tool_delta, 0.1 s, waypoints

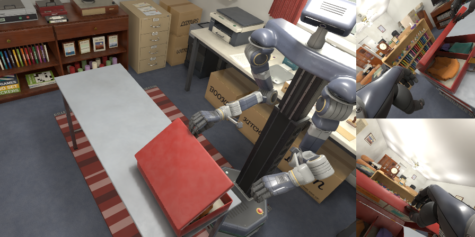R 193 838 813, -63 68 -38, -58 -73 -35, 17, tips 15 31 125, 21 62 126, 4 62 125, -12 63 122, -27 65 109. L 441 842 522, -14 99 -1, 98 14 12, 45, tips 15 -17 124, 21 -77 125, 4 -77 125, -13 -77 122, -27 -79 109. Base. Camera 1120, 9 68 73, 99 -13 0

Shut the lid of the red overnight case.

R501501499499500499499t501501500i500500500m500500500r500500500l500500500 L500501500500500501499t500500500i500499500m500500500r500500500l500500500
